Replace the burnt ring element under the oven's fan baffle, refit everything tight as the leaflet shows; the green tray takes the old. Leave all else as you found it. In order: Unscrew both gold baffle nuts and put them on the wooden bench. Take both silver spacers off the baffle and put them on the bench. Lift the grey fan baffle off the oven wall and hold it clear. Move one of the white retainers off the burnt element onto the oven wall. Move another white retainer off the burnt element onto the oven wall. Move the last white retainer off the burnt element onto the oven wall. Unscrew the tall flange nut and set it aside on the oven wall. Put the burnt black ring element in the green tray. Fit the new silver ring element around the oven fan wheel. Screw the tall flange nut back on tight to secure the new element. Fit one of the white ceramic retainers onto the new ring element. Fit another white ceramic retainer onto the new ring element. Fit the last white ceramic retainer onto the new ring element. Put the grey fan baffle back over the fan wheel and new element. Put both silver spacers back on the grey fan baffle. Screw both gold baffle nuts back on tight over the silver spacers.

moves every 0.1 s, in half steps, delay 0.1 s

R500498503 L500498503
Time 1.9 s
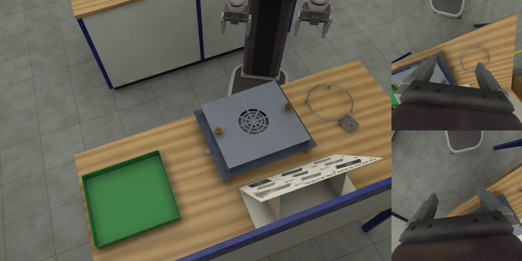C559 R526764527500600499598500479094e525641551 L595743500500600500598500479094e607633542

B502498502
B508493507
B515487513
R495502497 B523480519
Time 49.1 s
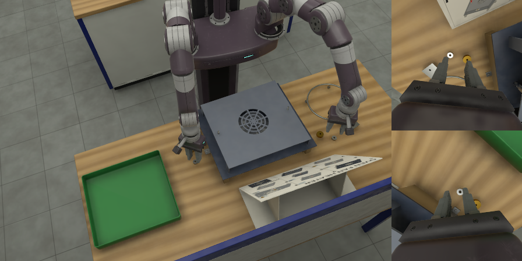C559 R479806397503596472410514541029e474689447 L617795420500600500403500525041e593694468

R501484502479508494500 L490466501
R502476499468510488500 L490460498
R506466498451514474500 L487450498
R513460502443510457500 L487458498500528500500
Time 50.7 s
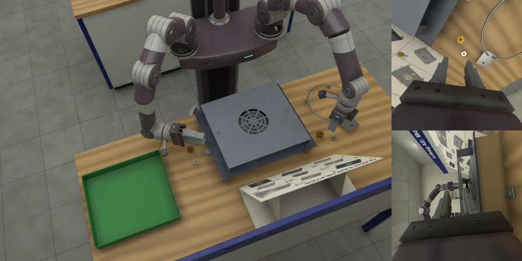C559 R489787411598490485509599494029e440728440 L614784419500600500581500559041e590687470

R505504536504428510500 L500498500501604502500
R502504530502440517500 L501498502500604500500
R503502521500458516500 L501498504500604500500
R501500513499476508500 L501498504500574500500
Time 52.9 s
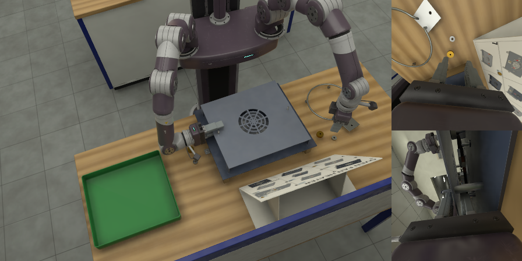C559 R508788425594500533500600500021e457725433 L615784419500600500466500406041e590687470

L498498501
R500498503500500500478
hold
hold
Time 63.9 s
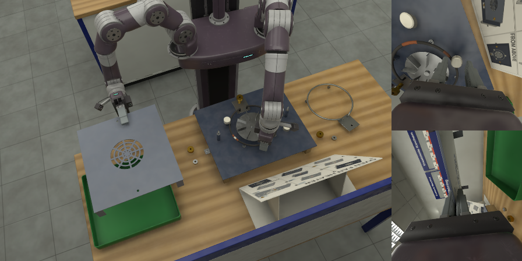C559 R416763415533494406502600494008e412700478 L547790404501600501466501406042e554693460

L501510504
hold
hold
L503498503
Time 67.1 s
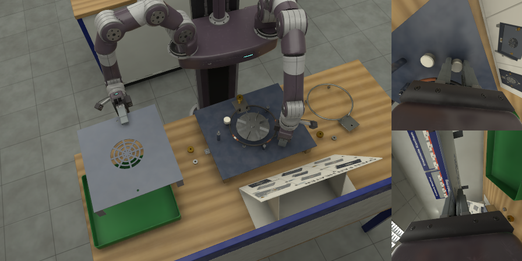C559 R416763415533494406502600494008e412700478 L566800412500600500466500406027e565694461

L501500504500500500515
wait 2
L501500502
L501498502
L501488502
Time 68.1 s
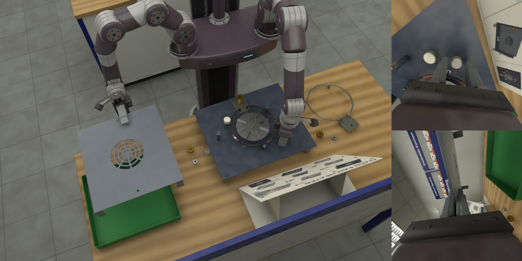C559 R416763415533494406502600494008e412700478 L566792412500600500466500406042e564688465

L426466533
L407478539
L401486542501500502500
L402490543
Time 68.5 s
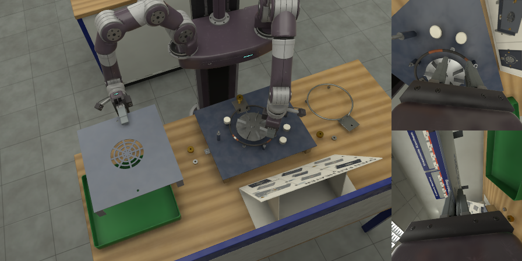C559 R416763415533494406502600494008e412700478 L549786419501600500466500406042e554681470

L401492544
L401492544
L402494543
L405502540
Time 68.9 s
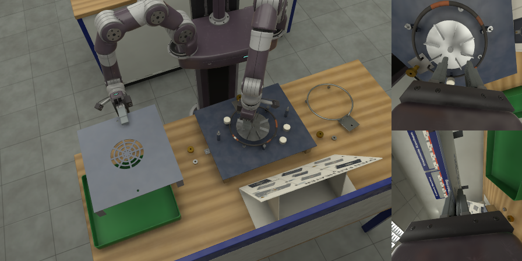C559 R416763415533494406502600494008e412700478 L527784428501600500466500406042e542679476

L417512536
L449526524
L481538511
L497534505
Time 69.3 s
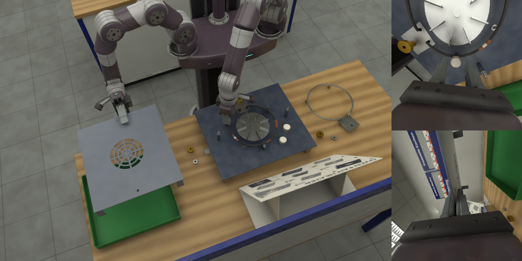C559 R416763415533494406502600494008e412700478 L512788434501600500466500406042e535682476

L501522504
hold
hold
hold
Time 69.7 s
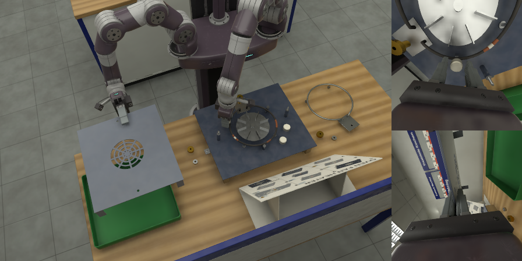C559 R416763415533494406502600494008e412700478 L512793434500600500466500406042e534684475

hold
L503500503500500500460
L503500503500500500460
L501498502500500500460
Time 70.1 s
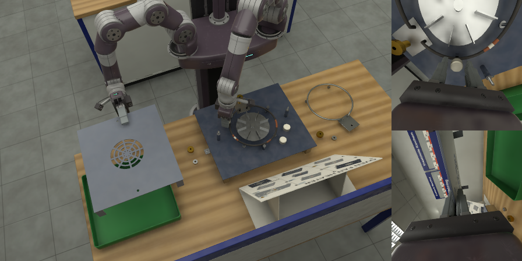C559 R416763415533494406502600494008e412700478 L512793434500600500466500406027e534684475

L501498502498500501490
L501496502498500501490
L501490502500500500490
L500482503
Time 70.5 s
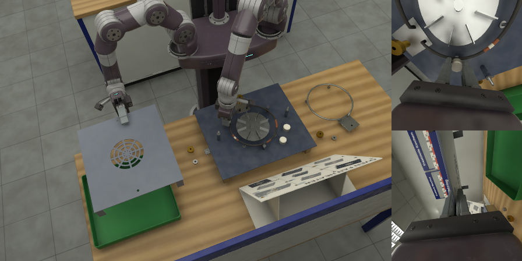C559 R416763415533494406502600494008e412700478 L512793434500600500466500406027e535684475

L489468512
L475466520
L457496533
L446530539
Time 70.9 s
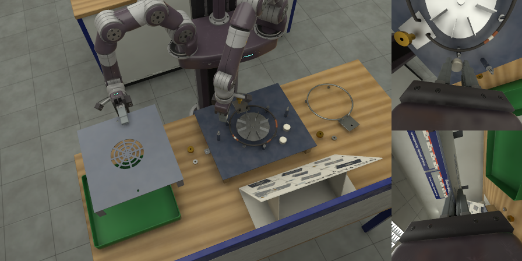C559 R416763415533494406502600494008e412700478 L506788438500600500466500406027e532681479

L461550529
L483554514
L498538504
L503518503
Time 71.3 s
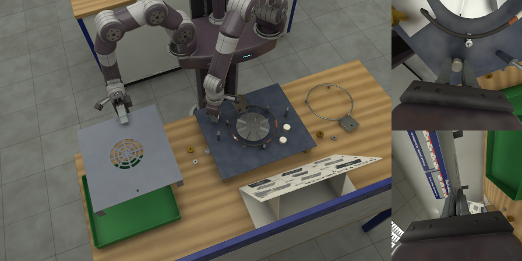C559 R416763415533494406502600494008e412700478 L501799441500600501466500406027e527688477

hold
L503500503
hold
hold
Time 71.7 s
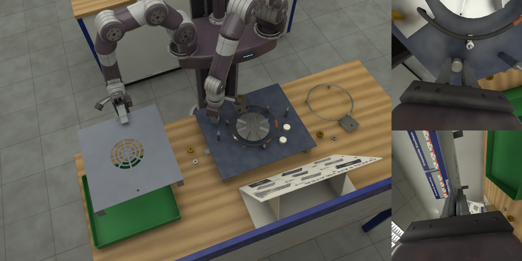C559 R416763415533494406502600494008e412700478 L501799442500600500466500406027e527688477

L501500502500500500515
hold
hold
hold
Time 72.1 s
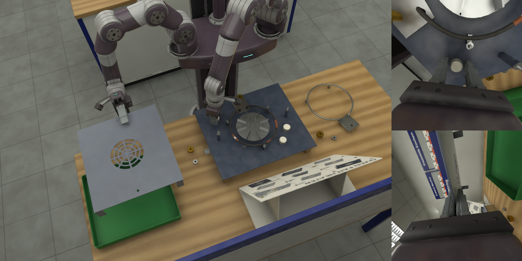C559 R416763415533494406502600494008e412700478 L501800441500600501466500406042e527689477

L503496503
L503488503
L504476505498502501500
L508460509500512500500
L517450517500526500500
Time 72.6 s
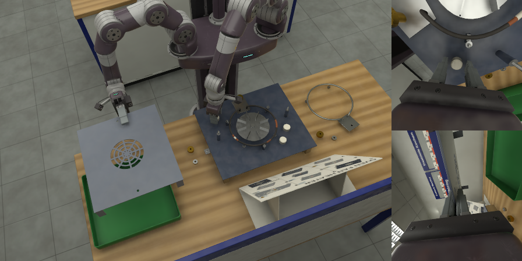C559 R416763415533494406502600494008e412700478 L501795442500600500462500407042e528685479

L536454529500542500500
L554466543500556500500
L561476548500564500500
L563480551502564499500
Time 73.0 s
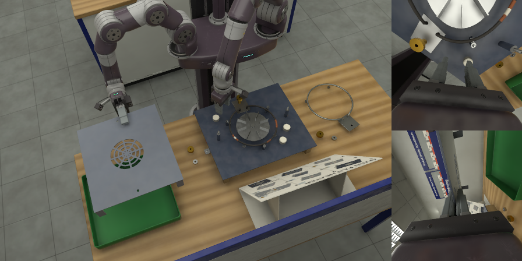C559 R416763415533494406502600494008e412700478 L511787450499600500429499429042e536675486

L566486551502564499500
L563492551500564500500
L553506542499558498500
L538520531500546497500
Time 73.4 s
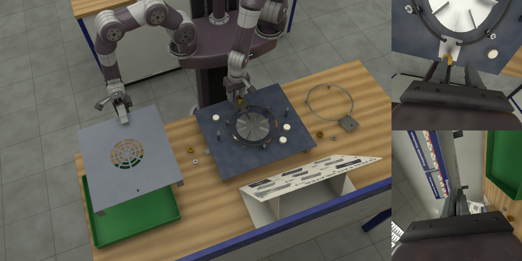C559 R416763415533494406502600494008e412700478 L523785459499600500407499464042e542670491

L520528517502528499500
L508532506
L501524502
L503514503
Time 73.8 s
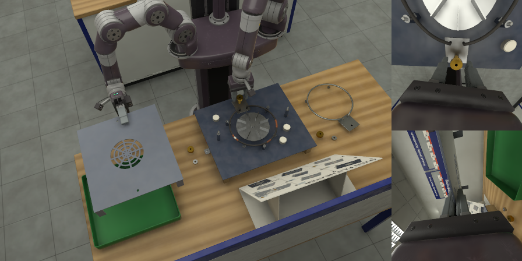C559 R416763415533494406502600494008e412700478 L526792461500600501402500481042e542673489

hold
L503500503
hold
hold
L503498503500450500460
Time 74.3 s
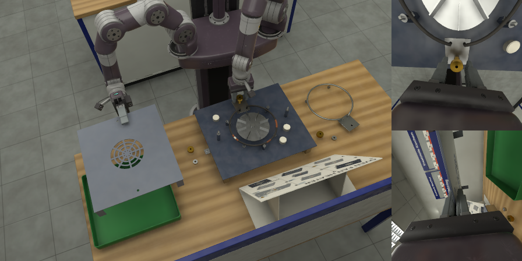C559 R416763415533494406502600494008e412700478 L527793462500600500402500481042e542674488

L503498503500402500460
L503498503499386498472
L504498502499384498500
L504498502500384500500
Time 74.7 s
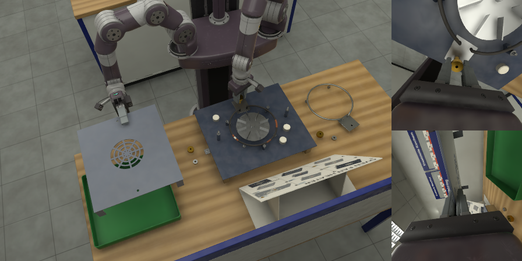C559 R416763415533494406502600494008e412700478 L527793462500600500437500422027e542674488

L503498503500382500500
L503498503500382500500
L503498503500384500500
L503498503500384500500
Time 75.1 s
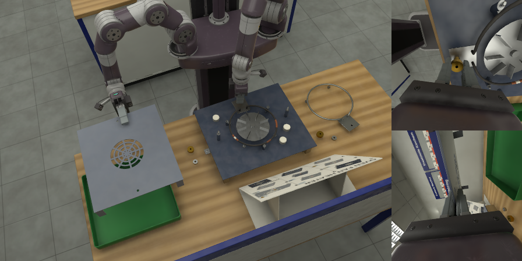C559 R416763415533494406502600494008e412700478 L527793461500600500522500402027e542674488

L503498503500384500500
L503498503500384500500
L503498503500384500500
L504498505500384500500
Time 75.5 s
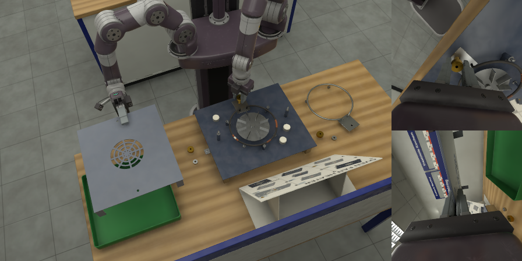C559 R416763415533494406502600494008e412700478 L527793461500600500589500455027e542674488

L504498505500384500500
L503498503502384499500
L503498503502382499500
L503498503499384498500
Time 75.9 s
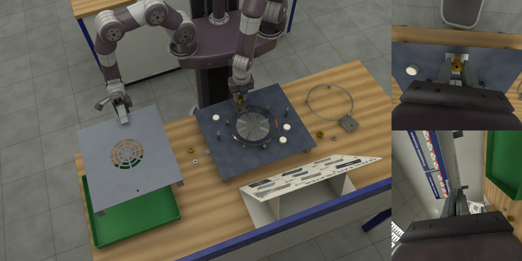C559 R416763415533494406502600494008e412700478 L527793461500600500595500532027e542674488

L503498503499384498500
L501498504500384500500
L501498504500382500500
L501498504500384500500
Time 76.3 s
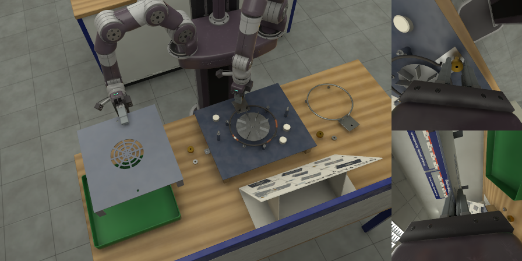C559 R416763415533494406502600494008e412700478 L527793461500600500524500597027e542673488

L503498503500384500500
L503498503500384500500
L503498503500390500500
L501498502500434500500
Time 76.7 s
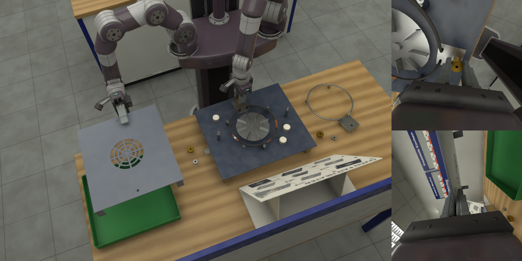C559 R416763415533494406502600494008e412700478 L527793462500600500440500580027e542673488

L501498502500478500500
hold
hold
hold
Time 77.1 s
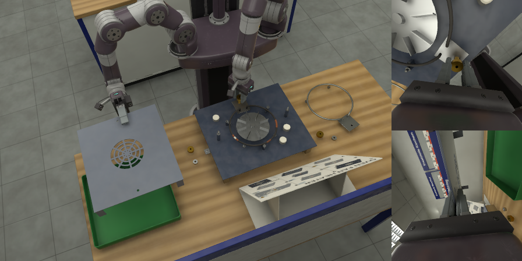C559 R416763415533494406502600494008e412700478 L527793462500600500426500567027e542673488

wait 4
L501498502500550500510
L501498502500600500508
L501500502500614500500
L501500502500616500500
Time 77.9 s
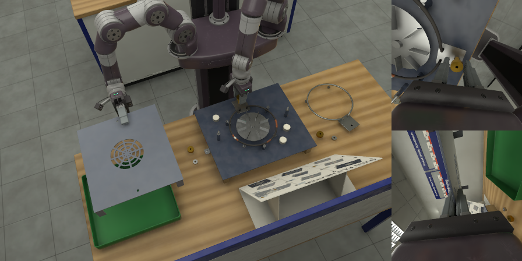C559 R416763415533494406502600494008e412700478 L527793461500600500466500594035e542673488

L503498503500616500500
L503498503501616502500
L503498503501616502500
L501498502500616500500
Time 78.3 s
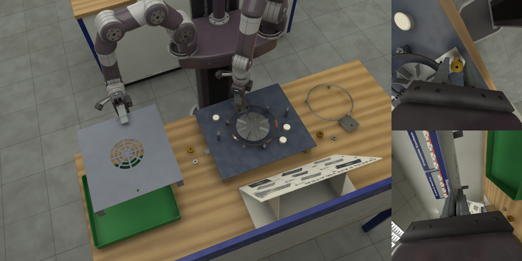C559 R416763415533494406502600494008e412700478 L527793461500600500561500579035e542674488

L501498502500616500500
L503498503500616500500
L503498503500616500500
L501500502500614500500
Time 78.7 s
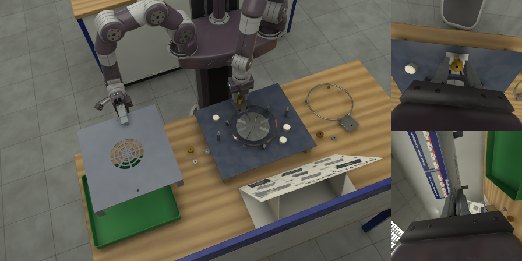C559 R416763415533494406502600494008e412700478 L527793461500600500600500503035e541673488

L501500502500616500500
L503498503500616500500
L503498503500616500500
L501498502500616500500
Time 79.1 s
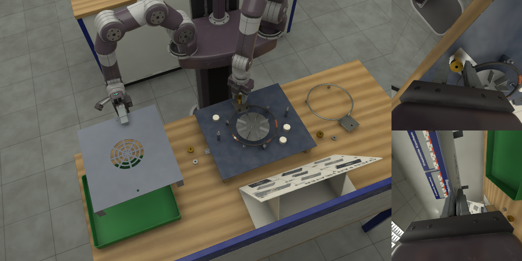C559 R416763415533494406502600494008e412700478 L527793461500600500574500432035e541673488

L501498502500616500500
L503498503501616502500
L503500503501616502500
L503500503500616500500
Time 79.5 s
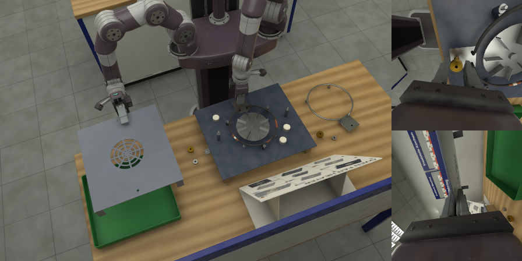C559 R416763415533494406502600494008e412700478 L527793461500600501482500402035e541673488

L503498503498614501500
L500498503498614501500
L501498502500616500500
L503498503500616500500
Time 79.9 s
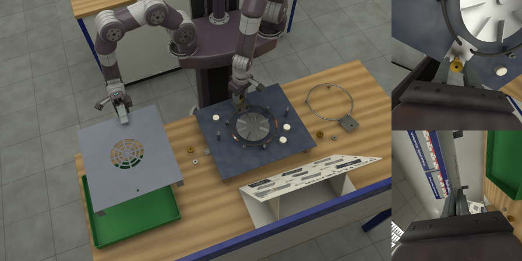C559 R416763415533494406502600494008e412700478 L527793461500600500412500452035e541673488

L503498503498616501500
L503498503498608501500
L501498502500566500500
hold
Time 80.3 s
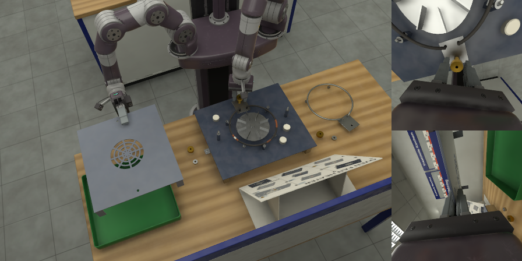C559 R416763415533494406502600494008e412700478 L527793461500600500403500523035e541673488

L501500502500502500500
hold
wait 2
L503498503
L502498506
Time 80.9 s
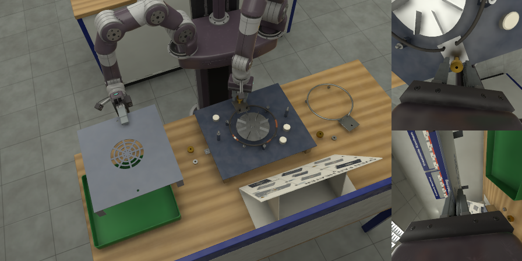C559 R416763415533494406502600494008e412700478 L527793461500600500403500524035e541673488

hold
hold
hold
L501498502500452500465
L501498502500402500500
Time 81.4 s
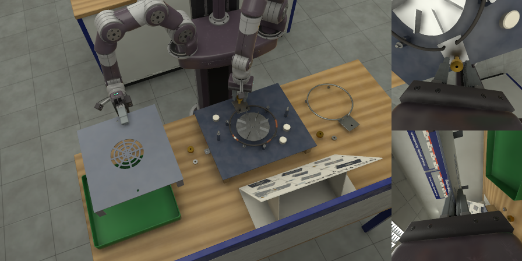C559 R416763415533494406502600494008e412700478 L527793462500600500402500519035e541673488

L501498502498384501500
L501498502500384500500
L504498502500384500500
L504498502500384500500
